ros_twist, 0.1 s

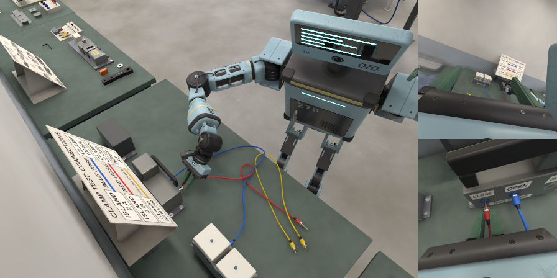R 645 -343 58, 63 -21 -75, -30 -95 1, 13. L 283 262 523, 92 -37 -7, -36 -92 17, 110. Base. Camera 1072 82 1025, -53 -37 -76, -53 85 -4

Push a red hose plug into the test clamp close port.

right_twist: {linear: {x: 0.023, y: -0.010, z: 0.000}, angular: {x: 0.00, y: 0.00, z: 0.00}}
right_gripper: {position: 0.000}
left_twist: {linear: {x: 0.000, y: 0.000, z: 0.000}, angular: {x: 0.00, y: 0.00, z: 0.00}}
left_gripper: {position: 0.110}
cmd_vel: {linear: {x: 0.000, y: 0.000}, angular: {z: 0.00}}
